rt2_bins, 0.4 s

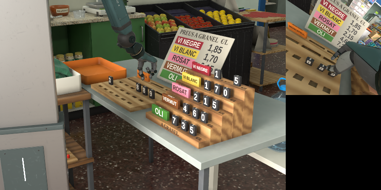R 375 -510 890, 20 2 -98, 27 -96 4, 13, tips 15 27 124, 16 66 125, 7 44 74. Base. Camera -1323 -152 1398, 93 -18 -33, -20 -98 -1

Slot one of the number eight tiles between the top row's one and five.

0 133 131 109 128 125 128 221 128 128 128 128 128 128 128 128 128 128 128 128
